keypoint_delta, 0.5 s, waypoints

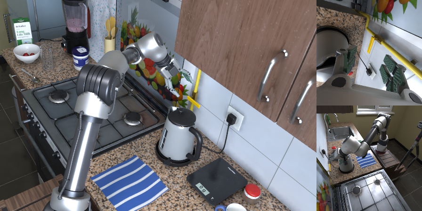R 188 798 1150, 61 79 6, 67 -56 48, 74. Camera 1088, 7 62 78, 99 -11 0

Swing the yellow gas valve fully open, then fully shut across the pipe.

R463453495477521479526479520
